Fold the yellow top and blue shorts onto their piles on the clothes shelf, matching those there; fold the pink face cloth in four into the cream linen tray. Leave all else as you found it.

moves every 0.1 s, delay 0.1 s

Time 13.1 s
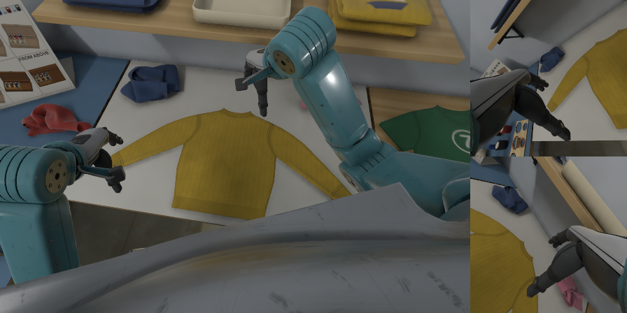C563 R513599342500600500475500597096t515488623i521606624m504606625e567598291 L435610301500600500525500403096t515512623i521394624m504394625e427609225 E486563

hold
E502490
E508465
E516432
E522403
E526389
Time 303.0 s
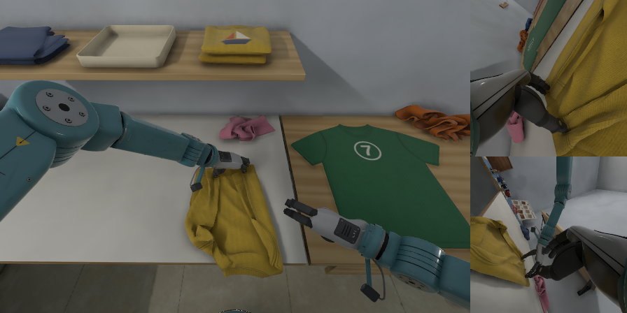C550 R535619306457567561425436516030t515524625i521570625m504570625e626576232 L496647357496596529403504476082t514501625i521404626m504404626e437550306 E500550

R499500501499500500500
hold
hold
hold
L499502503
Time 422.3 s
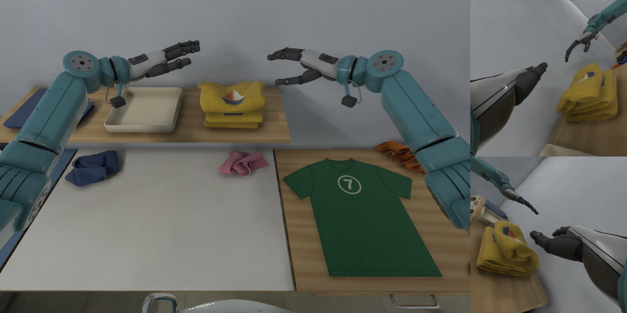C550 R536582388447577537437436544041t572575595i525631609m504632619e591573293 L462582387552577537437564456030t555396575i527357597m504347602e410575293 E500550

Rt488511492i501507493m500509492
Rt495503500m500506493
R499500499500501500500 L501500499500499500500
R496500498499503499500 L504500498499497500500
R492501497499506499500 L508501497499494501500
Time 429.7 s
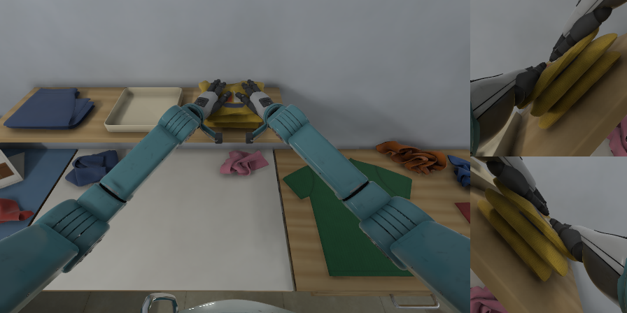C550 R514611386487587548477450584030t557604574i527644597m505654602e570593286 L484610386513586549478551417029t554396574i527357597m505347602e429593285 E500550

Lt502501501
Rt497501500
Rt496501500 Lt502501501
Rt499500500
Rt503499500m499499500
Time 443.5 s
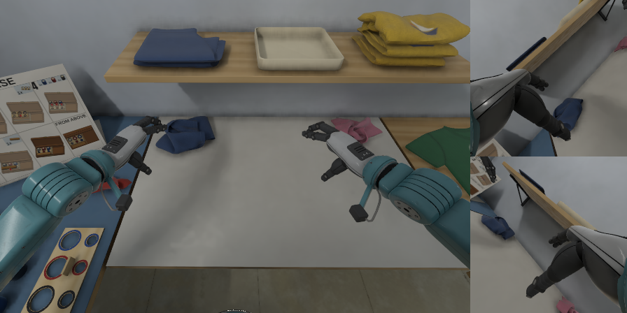C550 R550601337476582552465443574096t516487623i521606624m504607625e616590240 L450601342520582554472557423096t515512623i521394624m504393626e392596242 E500550

B533478500
B529481500
B518489500
hold
hold
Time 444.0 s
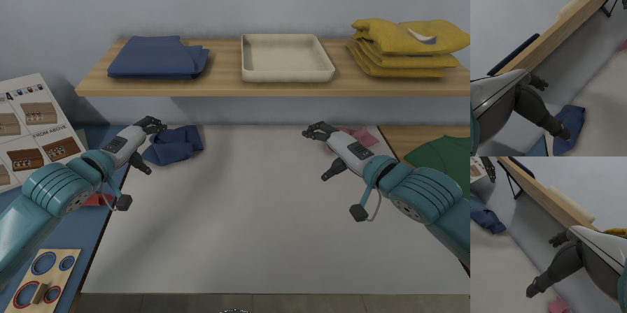C550 R550602337475582552465443574096t516487623i521606624m504607625e615590238 L449602342520582554472557423096t515512623i521394624m504393626e391596241 E500550

hold
L501500500
hold
hold
hold
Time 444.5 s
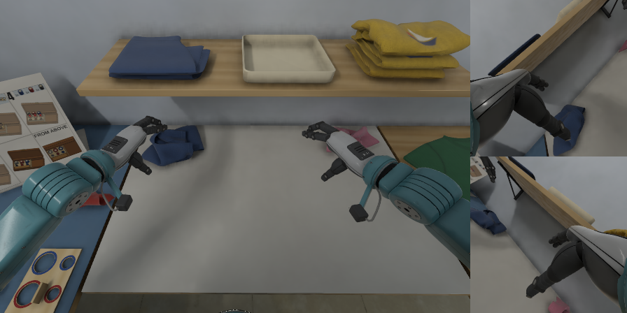C550 R550601337476582552465443574096t516487623i521606624m504607625e616590239 L450601342520582554472557423096t515512623i521394624m504393626e391596241 E500550

L503505501500498500500t500490501i500506501m500506499
L506510502499496500500t500485501i500511501m500512499
L509515503498493500500t500486501i500512501m500512500
L511518504498491501500t500488500i500512500m500513500
L515523507497490501500t500488500i500512500m500513500
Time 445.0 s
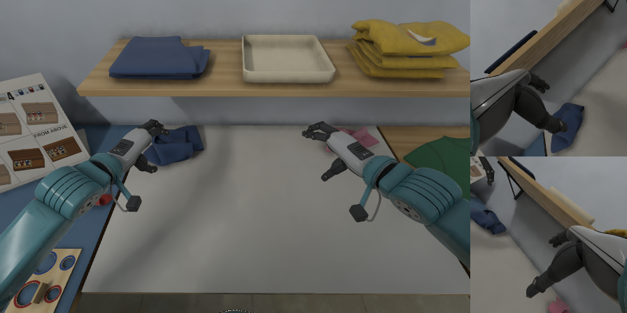C550 R550601337476582552465443574096t516487623i521606624m504607625e616590239 L452605342517583554476556421079t515498624i521405625m505404625e397601241 E500550

L517525510497488501500t500488500i500511500m500512500
L519526513497486501500t500488500i500512500m500512500
L520526514497485500500t500490500i500512500m500512500
L522525516495486499500t500495500i500508500e543509514
L522523519494487499500t500497499m500501500e530501525
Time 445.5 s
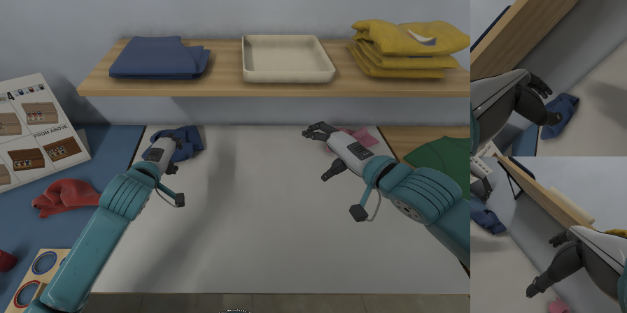C550 R550601337476582552465443574096t516487623i521606624m504607625e616590239 L460618348504586551494551414042t515481625i521424626m505424625e422612242 E500550

L523521525493488498500t500501500i500502500m500501500e524495534
L525519529493488496500t500497500i500503500m500504500e524491539
L524517531492488495500t500494499i500505499m500503500e522486543
L521516532492488495500t500499500i500502500e520482545
L514515533492489495500t500497500i500503500m500501500e516478544
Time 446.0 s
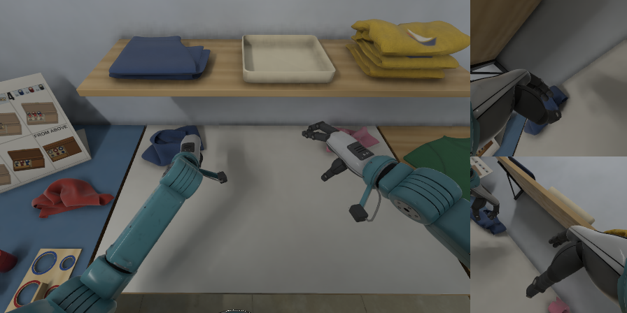C550 R550601337476582552465443574096t516487623i521606624m504607625e616590239 L471628359498591542515541410034t515478624i521429625m505429625e436609260 E500550

L507514533491490494500t500491498i500506499m500503499e514475541
L499511533491490493500t500499500i500501500m500501500e515474537
L494510533490491493500t500503501i500497501e516473534
L491510530490492493500i500496501e512471532
L489509526491493493500e508469530
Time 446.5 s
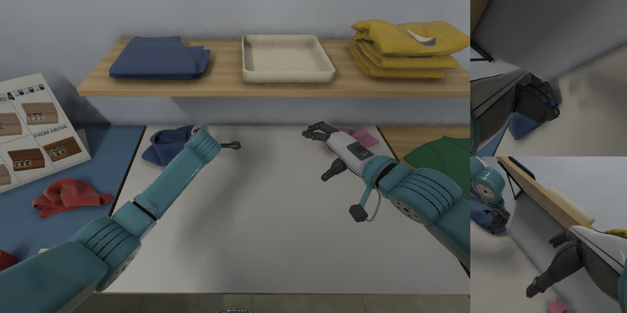C550 R550602337476582552465443574096t516487623i521606624m504607625e616590239 L476636376501596526536524410024t515472623i521434625m505431625e445596281 E500550

L487508520494495495500e504472524
L488508515496496497500e503477518
L488509510e500485512
L489508506e498492507
L492504503500500500500
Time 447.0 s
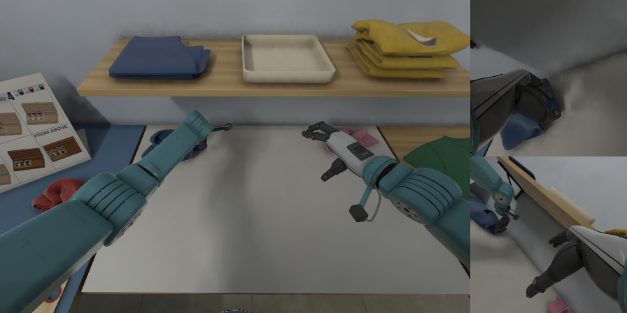C550 R550601337476582552465443574096t516487623i521606624m504607625e616590239 L470641387508599514547509412030t515475625i521431626m505431625e448583293 E500550

hold
hold
hold
L498503501499500500500
L496506502498500501500
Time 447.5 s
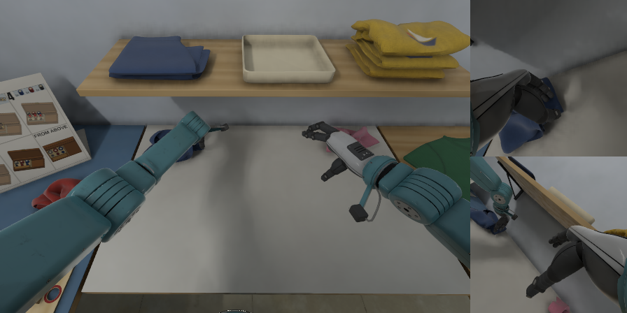C550 R550602337476582552465443574096t516487623i521606624m504607625e616590239 L468642388508599514547509412030t515475625i521431626m505431625e447582293 E500550

L497507502498500501500
L498509501498500501500
L500509500
L500508500
hold
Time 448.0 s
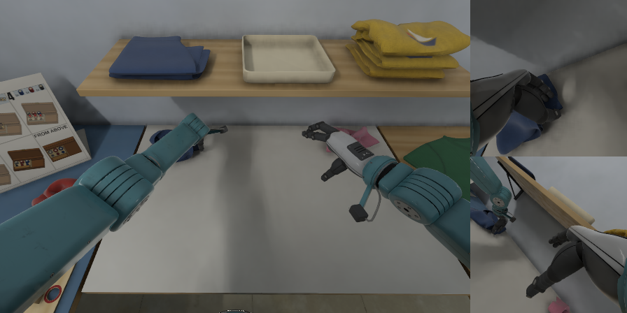C550 R550601337476582552465443574096t516487623i521606624m504607625e616590239 L467646388507599511547507412030t515475625i521431626m505431625e452577296 E500550

Lm499500501
hold
hold
Lm500499500
L499501500
L499502500
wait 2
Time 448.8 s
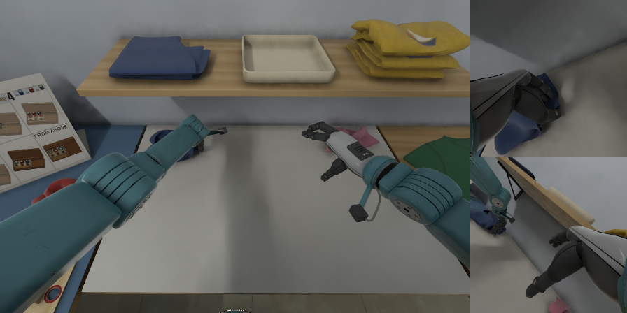C550 R550601337476582552465443574096t516487623i521606624m504607625e616590239 L466647389507599511547507412030t515476625i521431626m504431625e453575296 E500550

hold
hold
L500502500
L500503499
hold
L499503499m500499501
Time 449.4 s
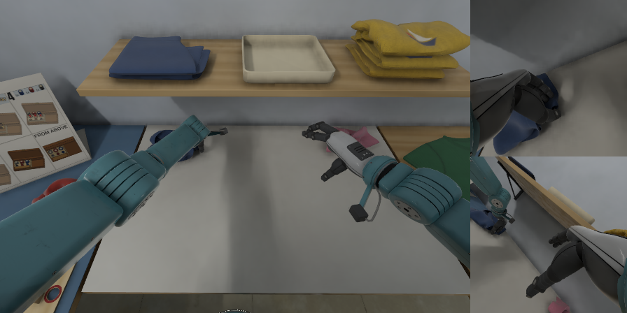C550 R550601337476582552465443574096t516487623i521606624m504607625e616590239 L467648389507599511547507412030t515476625i521431626m504431625e454574296 E500550

hold
L499503499m500498501
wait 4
Lt500494500i500506500m500504501
Lm500505500
Lt500494500i500506500m500505500
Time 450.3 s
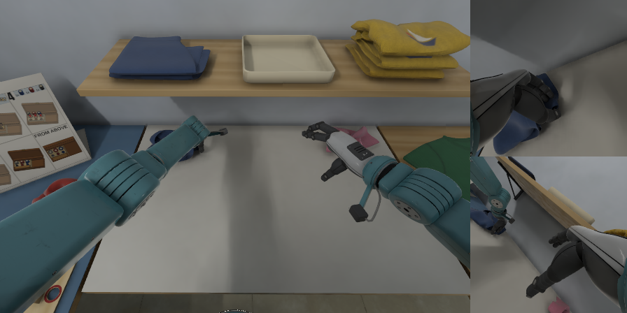C550 R550601337476582552465443574096t516487623i521606624m504607625e616590239 L467648389507599512547507412028t515475625i521432626m504432625e455574297 E500550

Lt500495500i500506500m500505500
Lt500495500i500506500m500505500
L498503499t500495499i500507499m500505500
Lt500494499i500507499m500505500
L499503498i500506500
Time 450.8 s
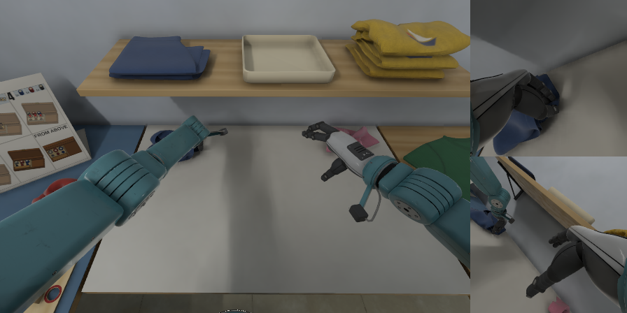C550 R550601337476582552465443574096t516487623i521606624m504607625e616590239 L466648389507599512547507412010t516466625i521442626m504440625e455574297 E500550

Li500505500m500504500
Lt500497500i500506499m500504500
Lt500496500i500506498
Lt500495500m500504501
Lt500498499i500502499m500499500
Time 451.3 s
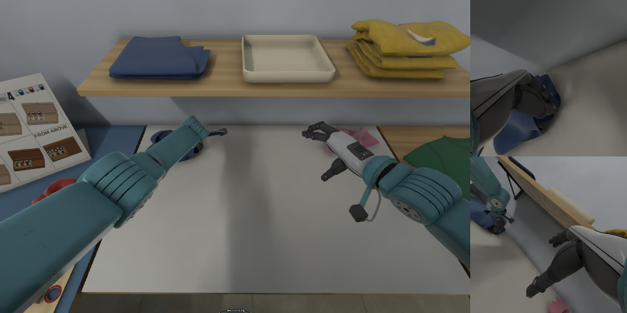C550 R550601337476582552465443574096t516487623i521606624m504607625e616590239 L466648389507599512547507412002t515463625i521449626m504444625e454575296 E500550

Lt501489497i499507498m500503499
L500500500500500500500t501482493i499512495m500505497
L500499500501500501500t502478491i498515493m500507497
L501499499501501502500i498515494
L503496497502501503500
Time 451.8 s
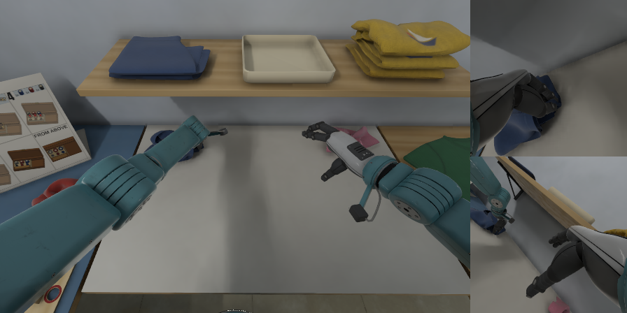C550 R550601337476582552465443574096t516487623i521606624m504607625e616590239 L466648388506599513546509412000t514460624i525451625m504448624e453576296 E500550

L505491496504502503500t503481493i494512495e481518491
L506490494505503504500
L507490493506504504500
L508490494506504504500
L508491494506504504500
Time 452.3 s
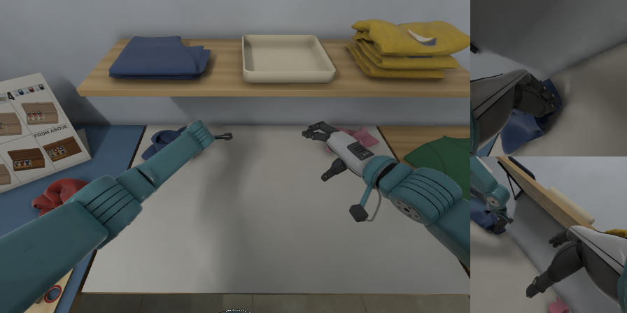C550 R550601337476582552465443574096t516487623i521606624m504607625e616590239 L469643386500598521541519411000t513459624i524451625m504448624e445585291 E500550

L508492493505505503500i495513494
L508493492505505503500
L509493491505505503500
L509495490505505503500
L509495491505505503500
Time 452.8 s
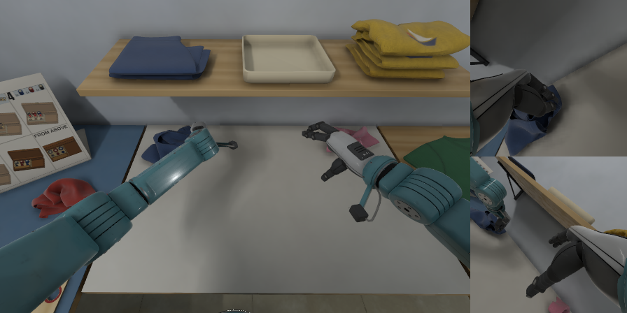C550 R550601337476582552465443574096t516487623i521606624m504607625e616590239 L473639382496595530532530410000t513458623i524451625m504448624e440590287 E500550

L507497491505505503500
L506498493504504502500
L505499495502502501500
L503499498
L501500499
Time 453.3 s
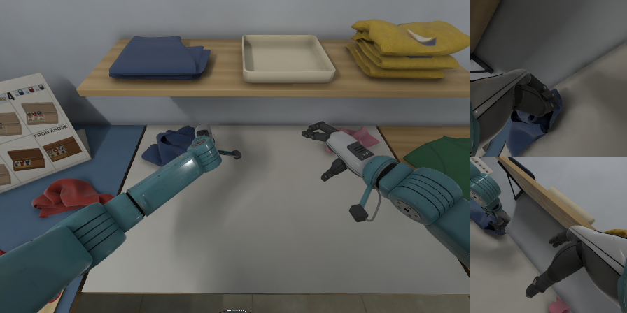C550 R550601337476582552465443574096t516487623i521606624m504607625e616590239 L477637379495593537525537410000t513458623i524451625m504448624e437594283 E500550

hold
hold
L501499494501502501500
L503499487502503501500
L504498480503505501500
L505496477504506501500e481509487
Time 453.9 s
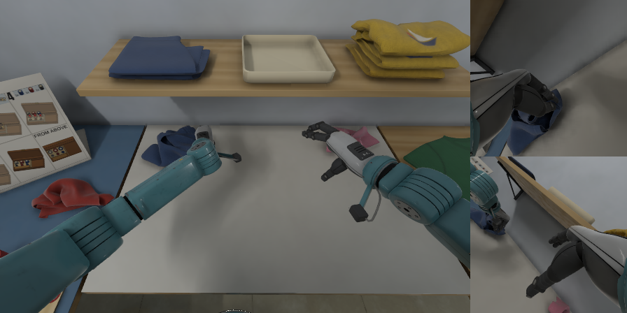C550 R550601337476582552465443574096t516487623i521606624m504607625e616590239 L477637376495592538522538410000t513458623i524451625m504448624e435595282 E500550

L504495473505507502500e478509485
L504493469506507502500e478509482
L504489466507509503500e476508480
L504486463507510503500e473506480
L502483462507512502500
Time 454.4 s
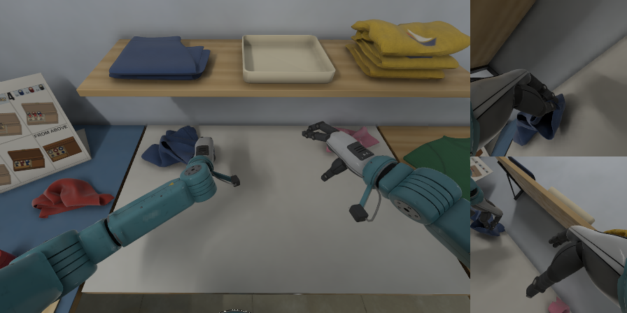C550 R550602337476582552465443574096t516487623i521606624m504607625e616590239 L480633362498588548509548413000t512458624i524451625m504448624e424600273 E500550

L500480462506514501500
L497476462505515501500
L495471463505516500500
L494467467505517499500m501505498e457481488
L493464472505517499500e459475493
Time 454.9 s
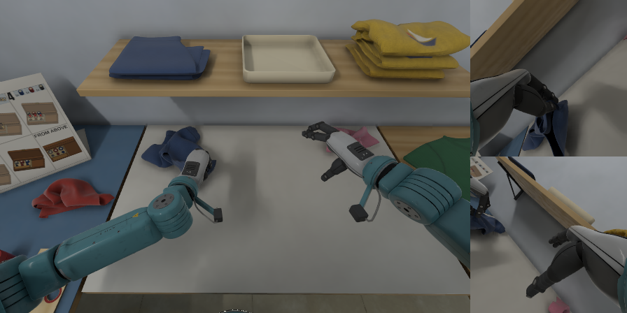C550 R550602337475582552465443574096t516487623i521606624m504607625e616590239 L479621342509582556487557419000t512458624i524451625m504447624e405599262 E500550

L493461480504515499500e464473497
L493460486503513499500m500505498e468472499
L492458490503512499500e471469501
L491456491503511498500e472466502
L491454493503511498500
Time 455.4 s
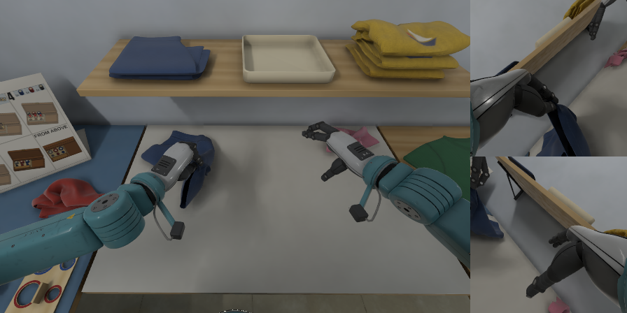C550 R550602337476582552465443574096t516487623i521606624m504607625e616590239 L476601331525578558468563429000t512458624i524451625m504447624e387585261 E500550

L492454494502511499500
L493454496502510499500
L493454498503509498500
L494454500503506498500
L495455501503504498500
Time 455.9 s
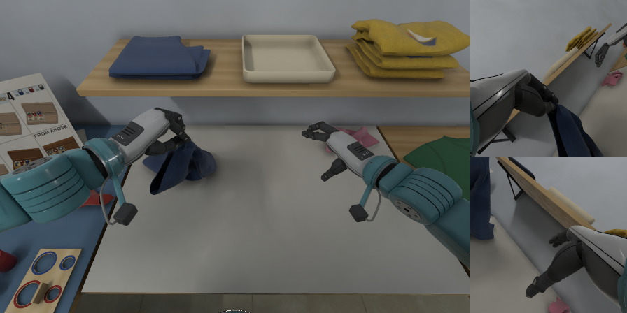C550 R550601337476582552465443574096t516487623i521606624m504607625e616590239 L473577329538574555458567439000t512458624i524452625m504447624e376566261 E500550

L496456502503504497500
L496458501503504497500
L496462500503503498500e495478500
L497467500502502498500e497481501
L498472501502501498500e499486502
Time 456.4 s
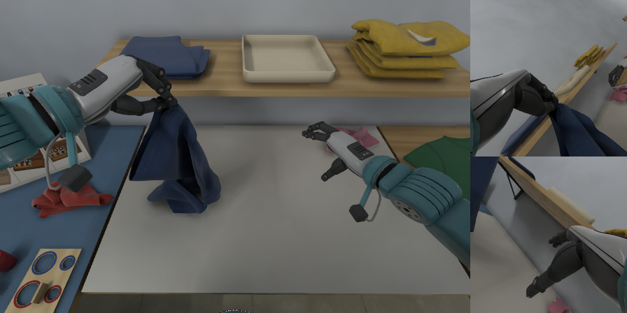C550 R550601337476582552465443574096t516487623i521606624m504607625e616590239 L471554329545570556456572446000t512458624i524452625m504447624e372554262 E500550

L499476502502502498500
L499481502
L499485501501501499500
L500491500
L500496500501500500500
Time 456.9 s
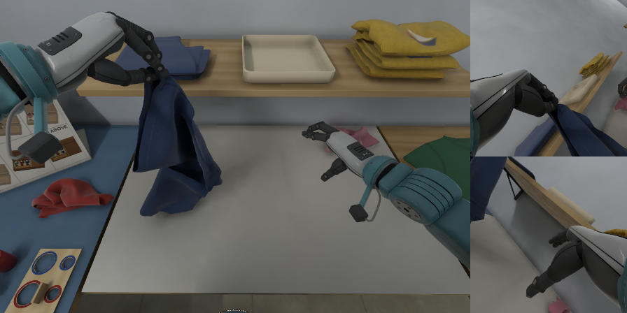C550 R550602337476582552465443574096t516487623i521606624m504607625e616590239 L470543330548567557457574449000t512458624i524452625m504447624e372548262 E500550

hold
hold
hold
hold
L500500501
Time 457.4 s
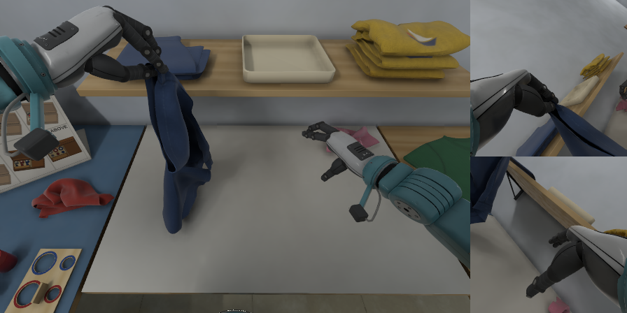C550 R550601337476582552465443574096t516487623i521606624m504607625e616590239 L470542330548567557457575449000t512458624i524452625m504447624e372548263 E500550

hold
hold
hold
hold
hold
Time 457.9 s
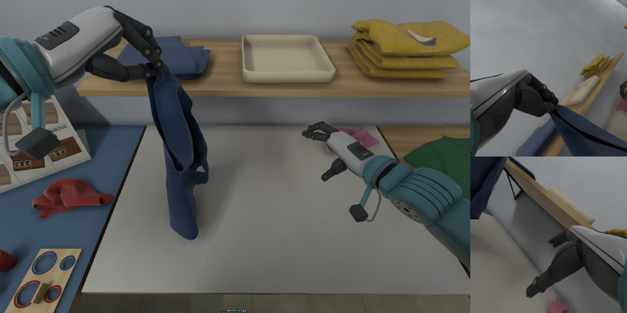C550 R550601337476582552465443574096t516487623i521606624m504607625e616590239 L470542330548567557457575449000t512458624i524452625m504447624e372548263 E500550

hold
hold
hold
hold
hold
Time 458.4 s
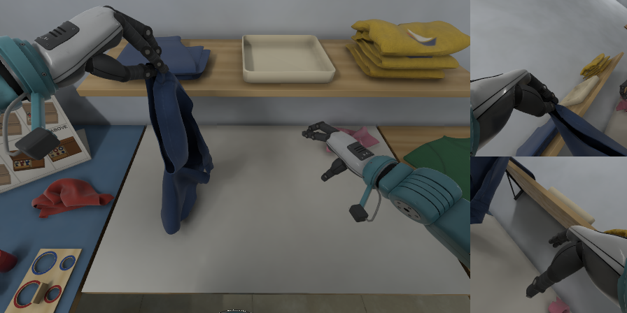C550 R550601337476582552465443574096t516487623i521606624m504607625e616590239 L470542330548567557457575449000t512458624i524452625m504447624e372548263 E500550

hold
hold
hold
hold
hold
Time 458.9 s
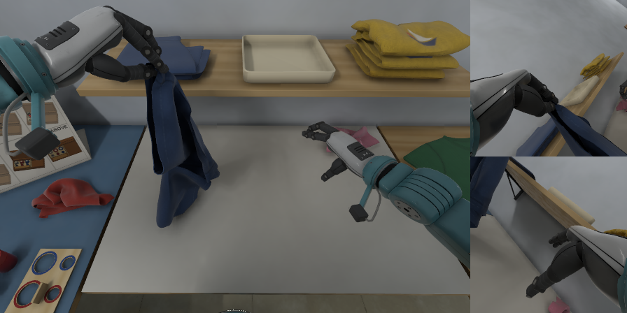C550 R550601337476582552465443574096t516487623i521606624m504607625e616590239 L470542330548567557457575449000t512458624i524452625m504447624e372548263 E500550

hold
hold
hold
hold
hold
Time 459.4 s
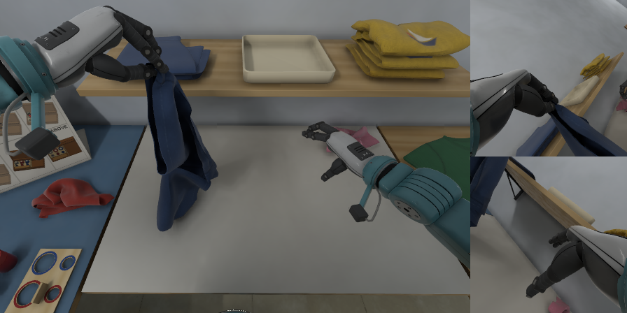C550 R550601337476582552465443574096t516487623i521606624m504607625e616590239 L470542330548567557457575449000t512458624i524452625m504447624e372548263 E500550

hold
hold
hold
hold
hold
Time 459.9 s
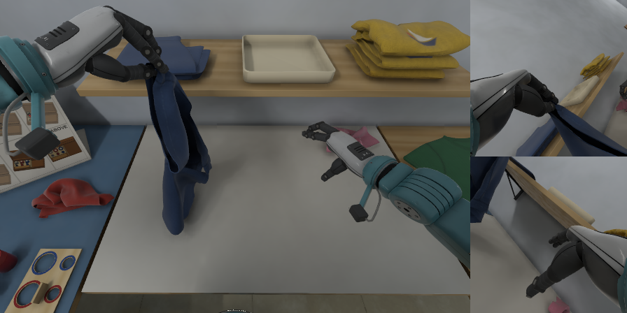C550 R550601337476582552465443574096t516487623i521606624m504607625e616590239 L470542330548567557457575449000t512458624i524452625m504447624e372548263 E500550

hold
hold
hold
hold
hold
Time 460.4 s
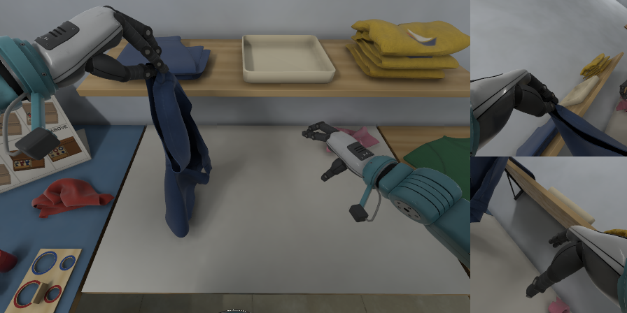C550 R550601337476582552465443574096t516487623i521606624m504607625e616590239 L470542330548567557457575449000t512458624i524452625m504447624e372548263 E500550

hold
hold
hold
hold
hold
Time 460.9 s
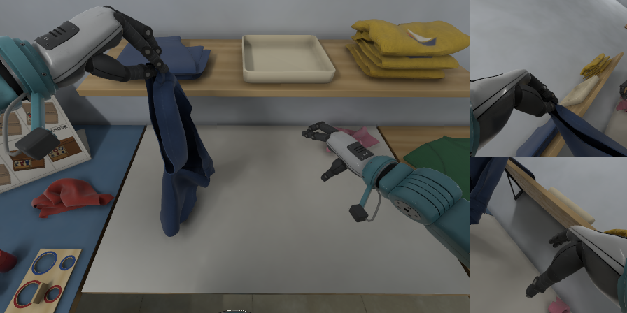C550 R550601337476582552465443574096t516487623i521606624m504607625e616590239 L470542330548567557457575449000t512458624i524452625m504447624e372548263 E500550

hold
hold
hold
hold
hold
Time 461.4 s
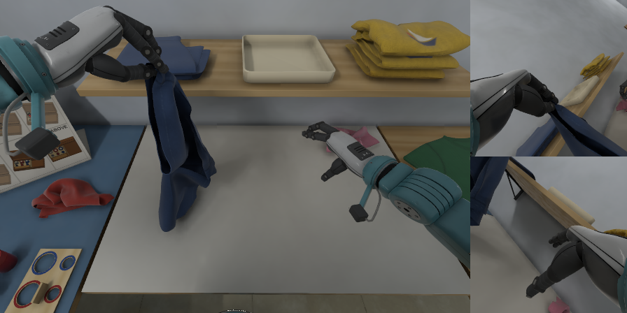C550 R550601337476582552465443574096t516487623i521606624m504607625e616590239 L470542330548567557457575449000t512458624i524452625m504447624e372548263 E500550

hold
hold
hold
hold
hold
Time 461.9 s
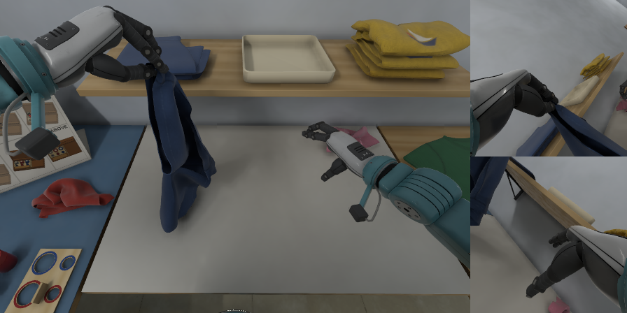C550 R550601337476582552465443574096t516487623i521606624m504607625e616590239 L470542330548567557457575449000t512458624i524452625m504447624e372548263 E500550

hold
hold
hold
hold
hold
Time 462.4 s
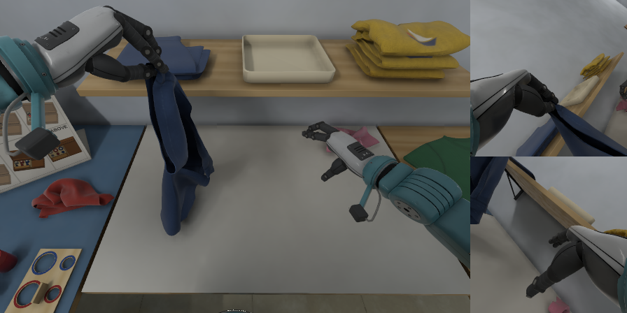C550 R550601337476582552465443574096t516487623i521606624m504607625e616590239 L470542330548567557457575449000t512458624i524452625m504447624e372548263 E500550

hold
hold
hold
hold
hold
